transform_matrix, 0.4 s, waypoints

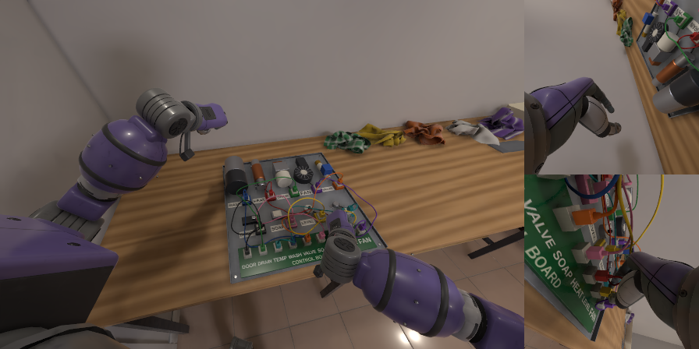R 442 -158 892, 39 -65 -64, 86 50 2, 0, tips 8 40 122, 16 63 125, 6 44 68, -10 41 61. L 518 325 1121, 49 54 -68, -78 63 -7, 13, tips 15 -27 125, 15 -67 125, 7 -43 74, -10 -40 66. Base. Head 18 46. Camera 106 25 1414, 66 21 -72, 31 -95 0
right matrix: -0.312 0.864 0.395 0.442 0.565 0.503 -0.655 -0.158 -0.764 0.019 -0.645 0.892; gripper: 0.000; thumb: 0.008 0.040 0.122; index: 0.016 0.063 0.125; middle: 0.006 0.044 0.068; ring: -0.010 0.041 0.061
left matrix: -0.389 -0.777 0.494 0.518 -0.563 0.625 0.541 0.325 -0.729 -0.068 -0.681 1.121; gripper: 0.013; thumb: 0.015 -0.027 0.125; index: 0.015 -0.067 0.125; middle: 0.007 -0.043 0.074; ring: -0.010 -0.040 0.066
base: 0.000 0.000 0.000
head: 0.310 0.799

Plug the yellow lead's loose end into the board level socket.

right matrix: -0.312 0.868 0.385 0.441 0.568 0.496 -0.657 -0.158 -0.761 0.014 -0.648 0.889; gripper: 0.014; thumb: 0.015 0.027 0.124; index: 0.015 0.066 0.125; middle: 0.006 0.044 0.073; ring: -0.010 0.040 0.065
left matrix: -0.393 -0.773 0.498 0.519 -0.565 0.630 0.533 0.326 -0.725 -0.072 -0.684 1.121; gripper: 0.014; index: 0.015 -0.067 0.126; middle: 0.006 -0.043 0.074
head: 0.307 0.799
